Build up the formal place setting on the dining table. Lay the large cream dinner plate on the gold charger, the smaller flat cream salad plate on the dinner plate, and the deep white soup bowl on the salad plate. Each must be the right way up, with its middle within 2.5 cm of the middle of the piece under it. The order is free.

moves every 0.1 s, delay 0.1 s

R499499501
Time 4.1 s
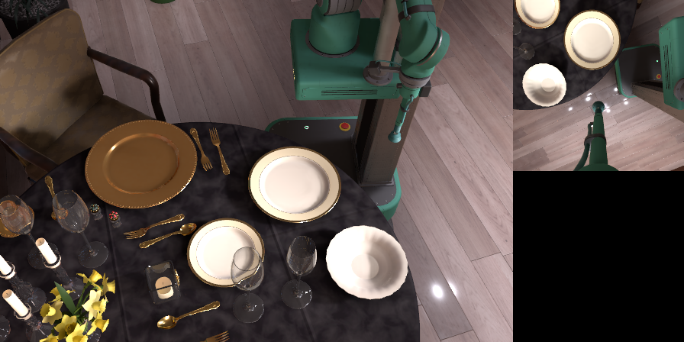C554 R589770474500600500498500600040e569654560

R495501501
R488504501
R476508502
R465513502
R458518502
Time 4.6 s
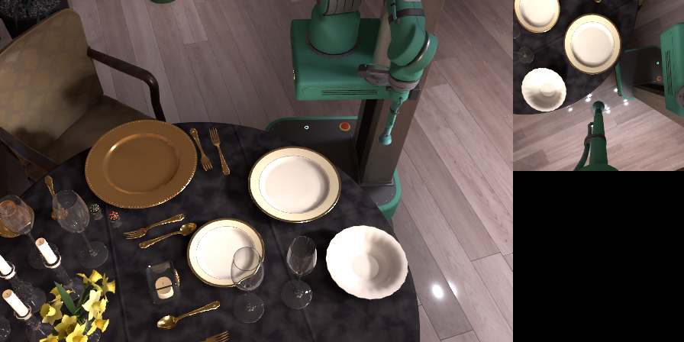C554 R581773474500600500498500600040e567654560

R455520502
R455522502
R455523502
R456525502
R457526502
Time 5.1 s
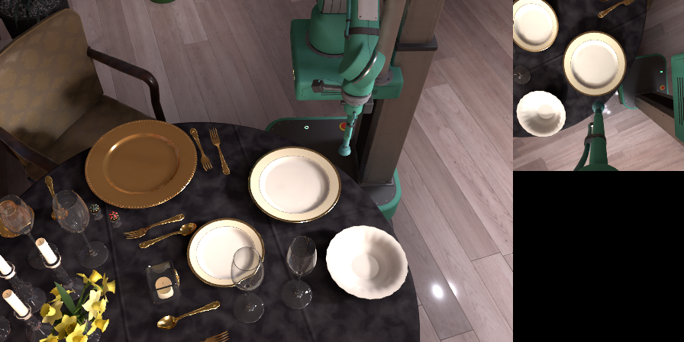C554 R557786475501600501498499600040e560656556

R459529502
R461531502
R465532501
R470534502
R478530502
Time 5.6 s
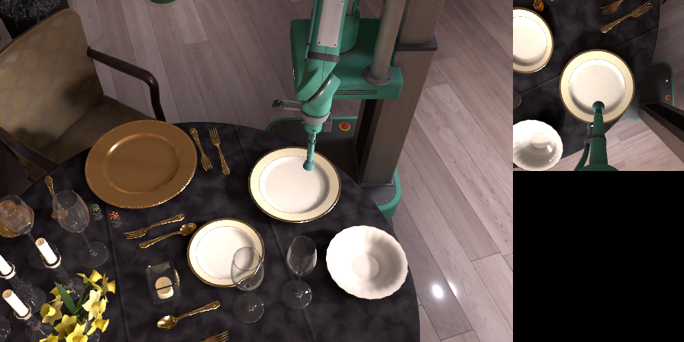C554 R535803475501600501498499600040e551662547

R486521501
R493511500
R498504501
hold
hold
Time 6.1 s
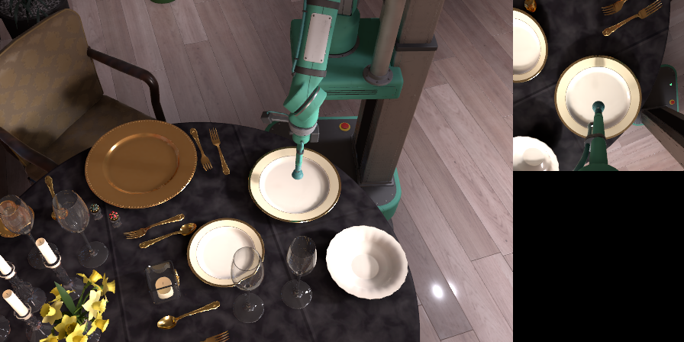C554 R530812476500600500498500600040e547667541

hold
hold
R500498501
hold
hold
R499500501500500500460
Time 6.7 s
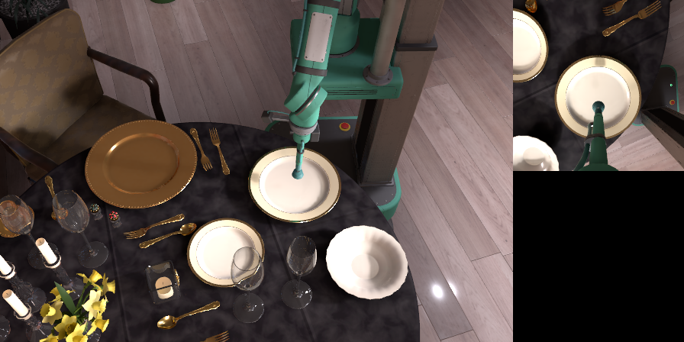C554 R530812476500600500498500600040e547667541

R497506501
R496514501
R496522501
R497525501
R498521501
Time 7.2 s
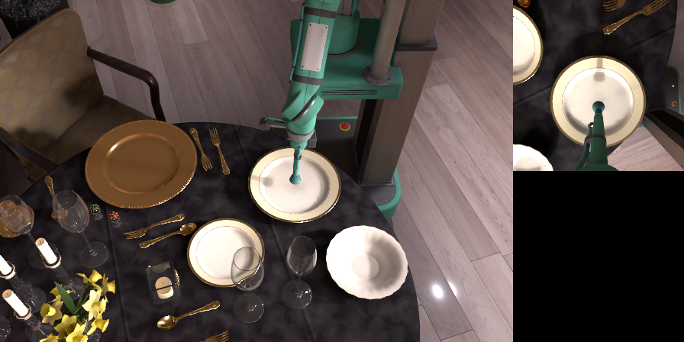C554 R528820476500600501498499600000e546670538

R499515501
R500510500
R500505500
hold
R500505502
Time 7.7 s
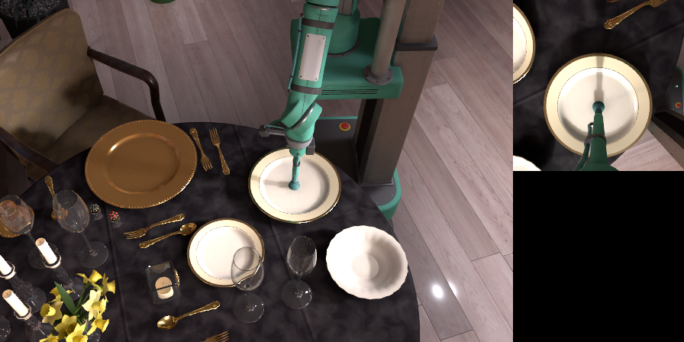C554 R528825475500600500498500600000e544674534

hold
hold
R500498502
R500490502
R497476501
R495467500
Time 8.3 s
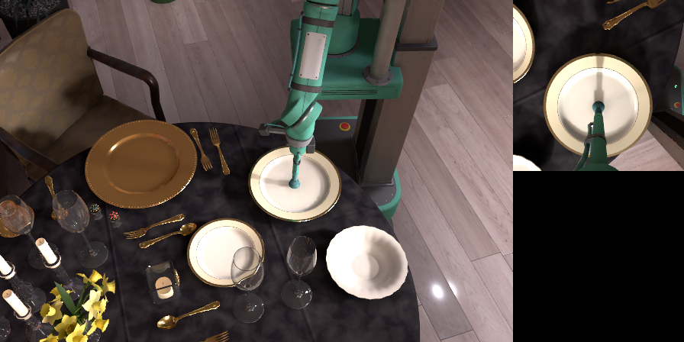C554 R528823476500600500498499600000e545673535

R494470500
R493479501
R495489501
hold
hold
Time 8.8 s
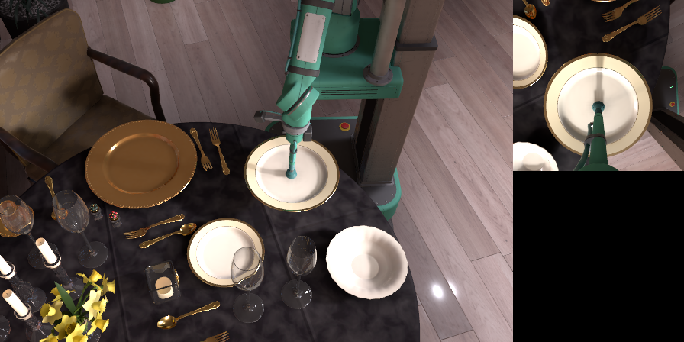C554 R525813476500600500498500600000e545667541

hold
hold
hold
R499498499
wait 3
R493492502
R484486504
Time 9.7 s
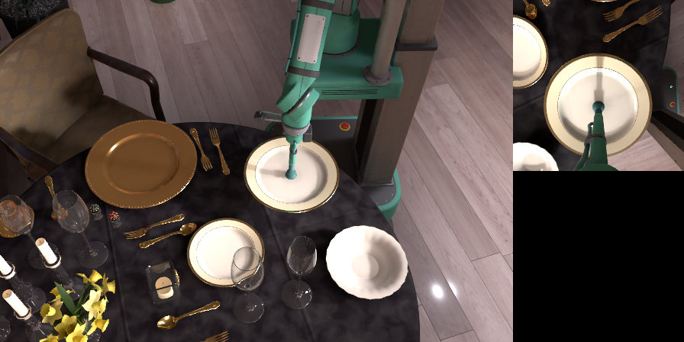C554 R525812476500600501498499600000e545668541

R471482506
R459481508
R451485508
R448490509
R447495510
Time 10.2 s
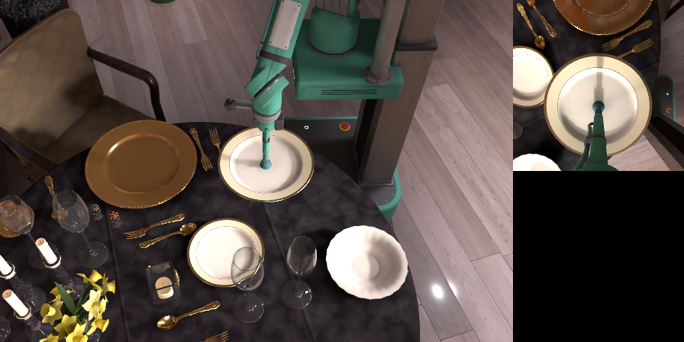C554 R505805480501600500498500600000e538665545

R446496509
R446498510
R446498510
R446498509
R447498509
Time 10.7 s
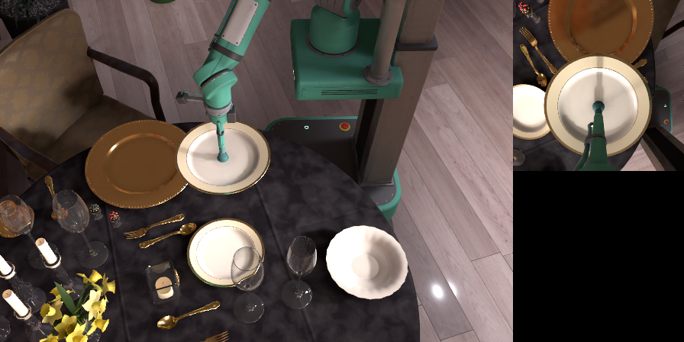C554 R474804485501600500498500600000e524670545

R447498510
R446498510
R446498510
R447499510
R447501509
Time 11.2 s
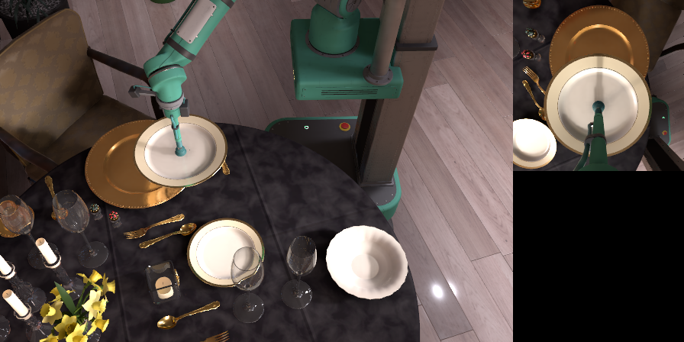C554 R445804491501600500498500600000e508679545

R448506509
R451515509
R456523508
R470528505
R484529503
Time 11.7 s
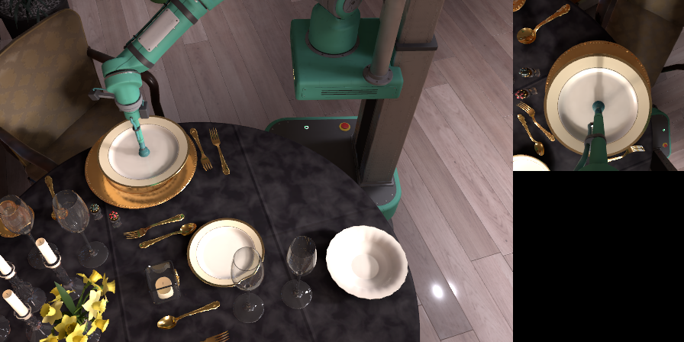C554 R418813495501600501498499600000e491696545

R494523501
R499516500
R501510500
R501507500
hold
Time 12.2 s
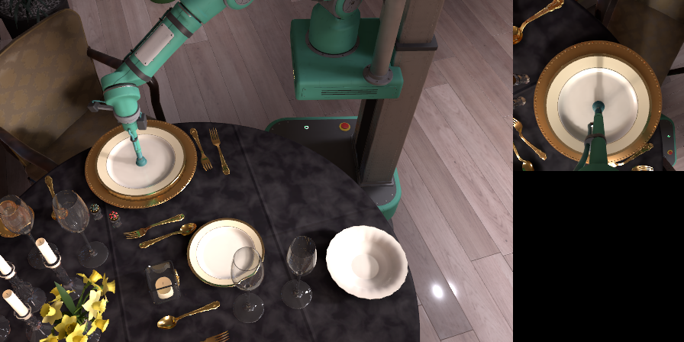C554 R416824496500600500498500600000e487704543

R501505501500500500530
hold
hold
hold
R501500501
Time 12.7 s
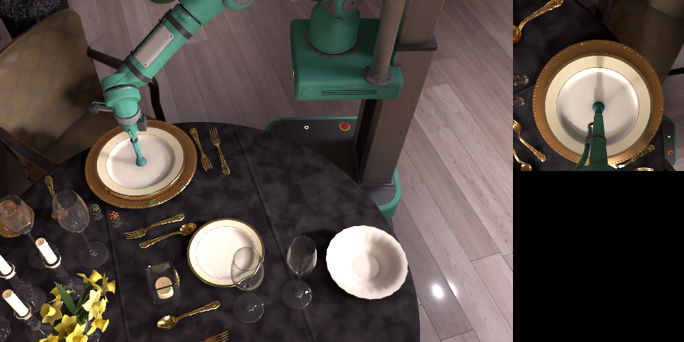C554 R415825496500600500498500600040e487704543

hold
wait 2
R501491501
R502481500
R505468495
R510460490
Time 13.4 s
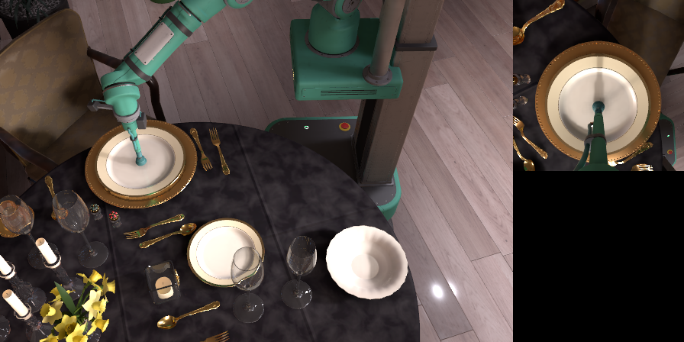C554 R416822496500600500498500600040e488702544

R519462480
R528472471
R533482465
R534489463
R534495462
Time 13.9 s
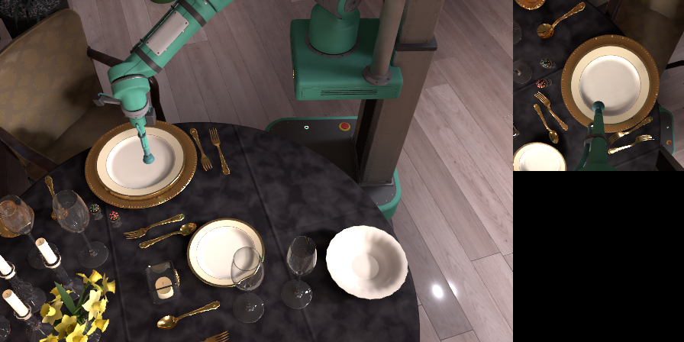C554 R427805482499600500498500600040e497693539

R534497461
R535499461
R535499462
R535499462
R534498462
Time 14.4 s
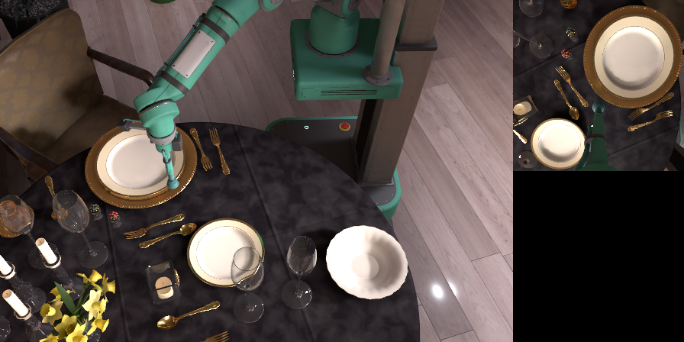C554 R446805460500600501498499600040e506695529

R534499462
R534499462
R534501462
R534505462
R532510465
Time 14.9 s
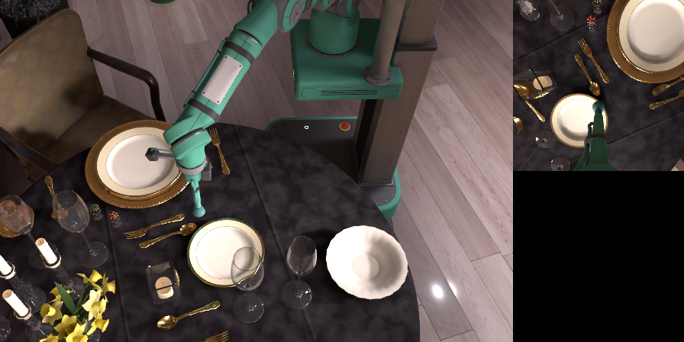C554 R465805438500600501498499600040e514702517

R528514469
R520515478
R512512487
R505505495
hold
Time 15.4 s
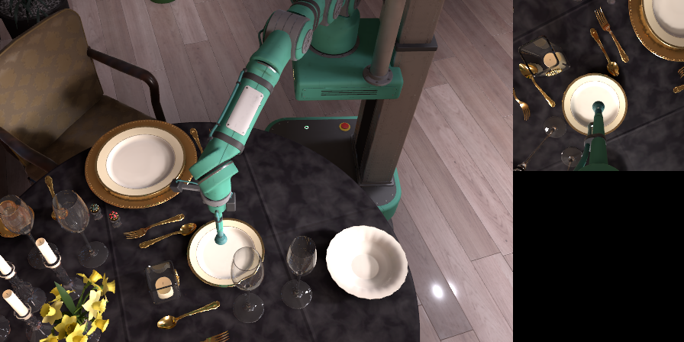C554 R478812423500600501498499600040e520715508

hold
R500499501
hold
hold
R500498501
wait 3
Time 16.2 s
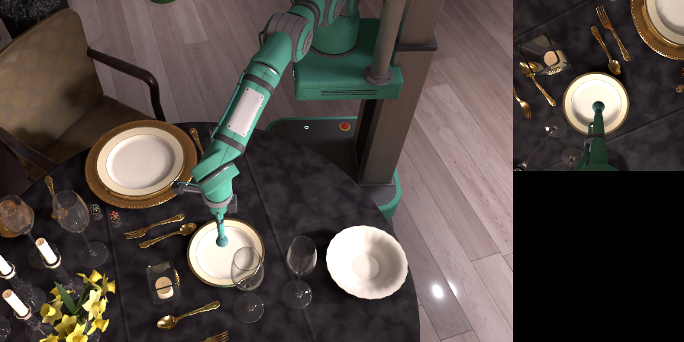C554 R479813423500600500498500600040e520715508

R503505499500500500460
R506513496
R506520496
R503523498
R501520500499500500500
R500514500
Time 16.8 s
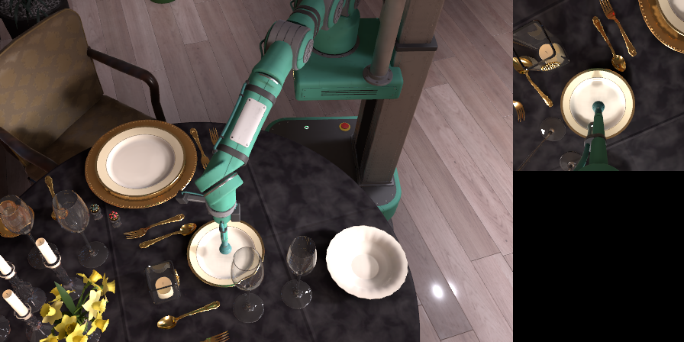C554 R481821421500600501498499600000e520721506

R500508500
R500505500
hold
R500503501
R500503501
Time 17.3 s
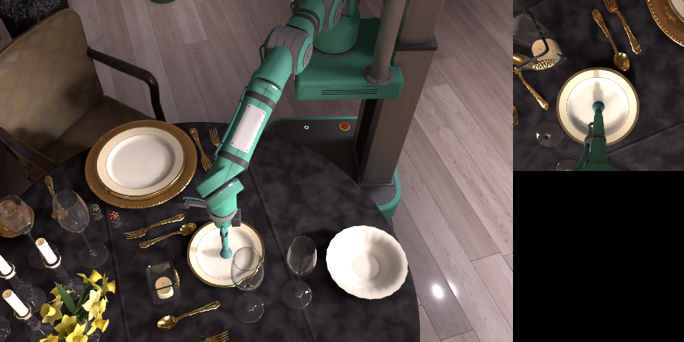C554 R481826421500600500498500600000e520723505

hold
R500502501
R500496501
R500488501
R499476502
R498468503
R497472505
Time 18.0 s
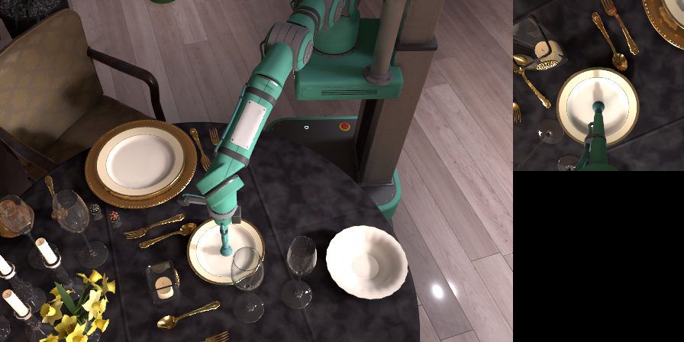C554 R481821421500600500498500600000e521720506

R498481506
R499491505
hold
hold
R499498500
